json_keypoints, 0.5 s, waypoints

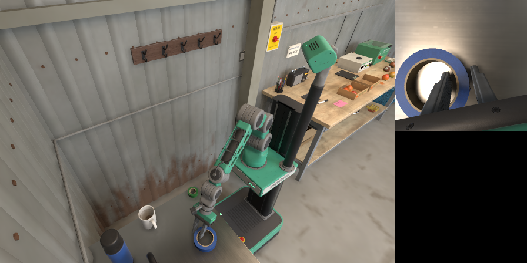R 584 150 18, 37 10 -92, 27 -96 0, 32. Camera 856 561 1075, -43 -64 -64, -82 57 -1
{"arm": {"points": [540.4, 137.0, 129.4, 577.3, 174.6, 18.5, 591.4, 124.5, 18.4]}}

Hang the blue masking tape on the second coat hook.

{"arm": {"points": [539.9, 136.4, 135.5, 581.2, 158.7, 24.6, 586.6, 139.4, 24.5]}}
